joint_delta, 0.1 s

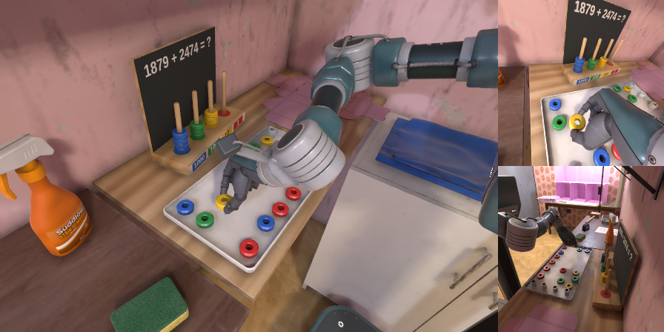R joints 73 0 -99 110 -147 107 -33, 424 173 65, 20 32 -93, 83 -55 -1, 17, tips 15 24 124, 15 68 125, 7 44 66, -10 41 59, -21 40 53. Torso joints 686. Camera 170 425 457, 48 -59 -65, -74 -67 6

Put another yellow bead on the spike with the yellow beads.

R584556482514570444521485t501512497i501490497m500500498r500501498l500501499
